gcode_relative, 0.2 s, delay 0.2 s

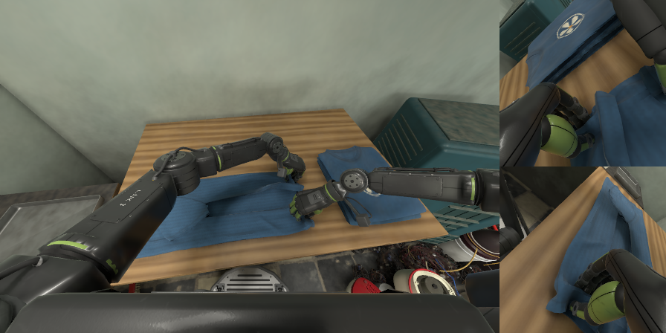R 324 -188 19, 1 0 -100, -12 99 0, 14, tips 14 29 125, 21 59 126, 4 59 125, -12 62 121, -27 58 109. L 488 -175 19, -1 0 -100, -11 99 0, 13, tips 15 -31 125, 21 -58 126, 4 -59 126, -13 -60 121, -28 -59 109. Base. Head 0 52. Camera 97 -2 596, 62 0 -78, 0 -100 0

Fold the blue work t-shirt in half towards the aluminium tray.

T1 G91 G1 X-0.1 Y0.9 Z0.0 A0.0 B0.0 C0.0 S0.0
T1 M100 (index) 0.0 -1.6 0.9
T1 M100 (middle) 0.0 -3.5 0.2
T1 M100 (ring) 0.0 -2.4 0.0
T1 M100 (little) -0.2 -4.0 0.0
T2 G91 G1 X-0.6 Y1.3 Z0.0 A0.0 B0.0 C0.0 S0.0
T2 M100 (thumb) -0.2 -1.2 0.0
T2 M100 (index) -0.7 -3.3 0.2
T2 M100 (middle) 0.0 2.1 -0.3
T2 M100 (ring) 0.0 3.4 0.0
T2 M100 (little) -0.1 3.0 0.0
